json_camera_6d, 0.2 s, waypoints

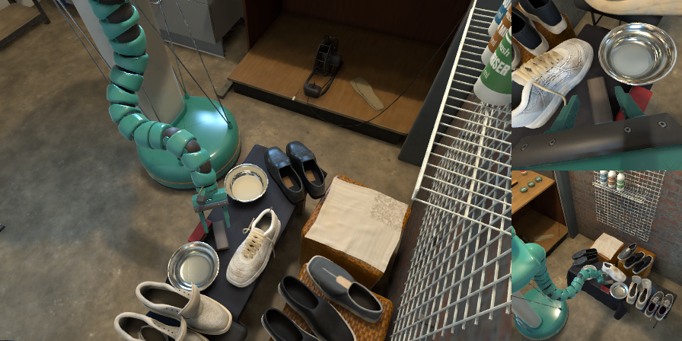R -130 188 1103, 20 94 28, -97 23 -8, 64. Camera 1094, -7 -56 -83
{"arm": {"position": [-0.130, 0.188, 1.103], "rotation": [0.138, 0.254, -0.957, -0.970, 0.230, -0.078], "gripper": 0.064}}

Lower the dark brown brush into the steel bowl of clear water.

{"arm": {"position": [-0.124, 0.218, 1.122], "rotation": [0.137, 0.251, -0.958, -0.970, 0.232, -0.078], "gripper": 0.061}}
